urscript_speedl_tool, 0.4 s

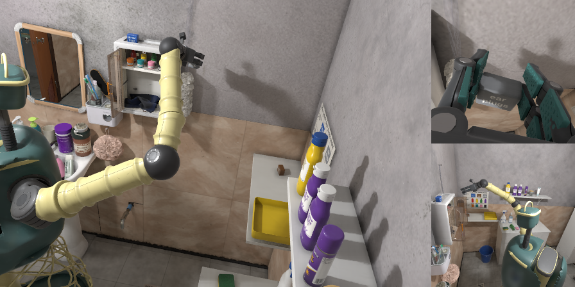R -37 531 1483, 40 42 82, 90 0 -44, 49. Base. Camera 2110, 6 55 83, 99 -11 0

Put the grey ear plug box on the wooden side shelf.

speedl(in_tool([-0.139, 0.171, 0.096, -0.31, -0.01, 0.14]), a=5)
rq_move(157)
set_base([0.000, 0.000, 0.000])
